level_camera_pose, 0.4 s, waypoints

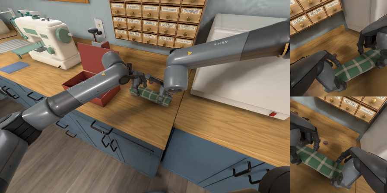R 85 408 408, -22 97 7, 44 3 90, 28, tips 17 13 124, 26 72 125, 6 44 66, -13 42 59. L -22 408 460, 20 97 -13, -44 -3 -90, 29, tips 17 -13 124, 26 -72 125, 6 -44 67, -13 -42 59. Base. Head -8 45. Camera 1333, 0 71 71, 100 0 0
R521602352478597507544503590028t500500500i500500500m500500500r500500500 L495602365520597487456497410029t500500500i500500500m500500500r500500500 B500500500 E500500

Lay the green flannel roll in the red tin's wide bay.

R514584350478597507544503590013t500507500i499492498 L487584363520597487455497411013t500494500i499507499r500500501 B500500499
